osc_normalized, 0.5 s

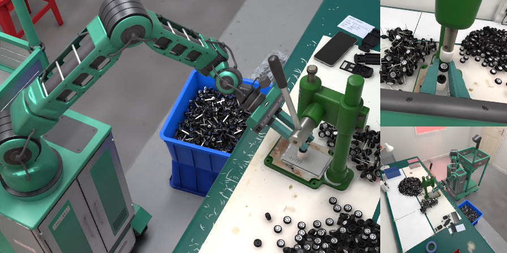R 932 337 847, 90 -9 -42, -10 -100 0, 21. Camera 1203 -606 2126, -36 52 -78, 88 48 -9

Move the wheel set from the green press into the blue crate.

[-0.237, 0.026, 0.056, 0.000, 0.000, 0.000, 0.83]
